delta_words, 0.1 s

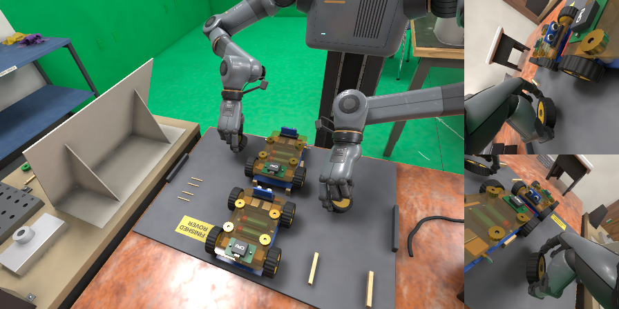R -49 538 611, 1 100 9, -32 8 -94, 38, tips 16 8 124, 27 81 125, 6 44 66, -13 40 58. L 202 544 375, 25 92 -31, 66 8 74, 36, tips 15 -10 124, 27 -82 125, 6 -44 68, -13 -41 60. Camera 595, -8 69 72, 99 12 0

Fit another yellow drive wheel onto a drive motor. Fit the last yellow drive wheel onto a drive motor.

R right 23 up 3 away 11 tipnear 2 cw 10 tipright 22 close 15t503519499i499482497m500500498r500501499 L right 2 up 7 away 41 tipaway 14 ccw 7 tipleft 14 close 15t503482498i499518497m500500497r500499497
